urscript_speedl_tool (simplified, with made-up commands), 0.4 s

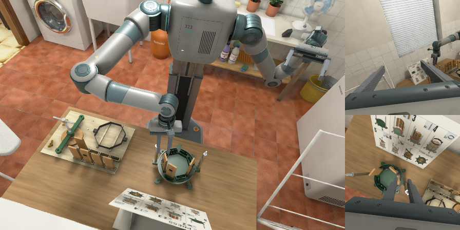R 51 870 450, 1 98 -22, -100 0 -3, 34. L 605 543 678, -54 7 -84, -82 16 55, 128. Base. Camera 1148, 8 80 60, 99 -11 0

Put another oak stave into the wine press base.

right: speedl(in_tool([-0.039, 0.222, -0.002, 0.20, 0.26, -0.65]), a=5)
right: rq_move(187)
left: speedl(in_tool([0.000, 0.000, 0.000, 0.00, 0.00, 0.00]), a=5)
left: rq_move(0)
set_base([0.000, 0.000, 0.000])
